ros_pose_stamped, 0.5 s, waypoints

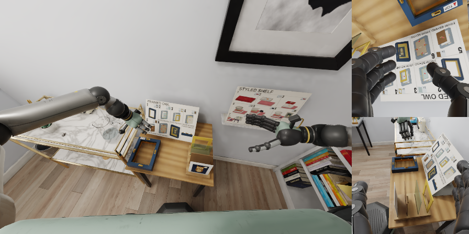R 399 -326 428, 31 89 -34, 95 -30 7, 126, tips 0 -75 145, 23 74 147, 0 74 147, -23 74 147. L 567 176 267, 23 -33 -92, 71 70 -7, 45, tips 0 34 145, 23 -29 147, 0 -29 147, -23 -29 147. Base. Camera 132 -3 841, 66 -2 -75, -3 -100 0
right_pose: {position: {x: 0.3989, y: -0.3258, z: 0.4281}, orientation: {x: -0.649, y: -0.500, z: -0.478, w: 0.316}}
right_gripper: {position: 0.1261}
right_thumb: {thumb_x: 0.0000, thumb_y: -0.0753, thumb_z: 0.1451}
right_index: {index_x: 0.0230, index_y: 0.0736, index_z: 0.1467}
right_middle: {middle_x: 0.0000, middle_y: 0.0736, middle_z: 0.1467}
right_ring: {ring_x: -0.0230, ring_y: 0.0736, ring_z: 0.1467}
left_pose: {position: {x: 0.5673, y: 0.1759, z: 0.2671}, orientation: {x: 0.370, y: 0.906, z: -0.111, w: 0.170}}
left_gripper: {position: 0.0451}
left_thumb: {thumb_x: 0.0000, thumb_y: 0.0338, thumb_z: 0.1448}
left_index: {index_x: 0.0230, index_y: -0.0291, index_z: 0.1466}
left_middle: {middle_x: 0.0000, middle_y: -0.0290, middle_z: 0.1466}
left_ring: {ring_x: -0.0230, ring_y: -0.0290, ring_z: 0.1466}
base: {forward: 0.0000, left: 0.0000, turn_left: 0.000}

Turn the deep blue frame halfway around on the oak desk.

right_pose: {position: {x: 0.3987, y: -0.3260, z: 0.4285}, orientation: {x: -0.650, y: -0.500, z: -0.477, w: 0.316}}
left_pose: {position: {x: 0.5944, y: 0.1861, z: 0.2094}, orientation: {x: -0.061, y: 0.985, z: -0.124, w: 0.108}}
left_gripper: {position: 0.0452}
left_thumb: {thumb_x: 0.0000, thumb_y: 0.0321, thumb_z: 0.1444}
left_index: {index_x: 0.0230, index_y: -0.0300, index_z: 0.1468}
left_middle: {middle_x: 0.0000, middle_y: -0.0300, middle_z: 0.1468}
left_ring: {ring_x: -0.0230, ring_y: -0.0300, ring_z: 0.1468}
base: {forward: -0.0001, left: 0.0000, turn_left: 0.000}
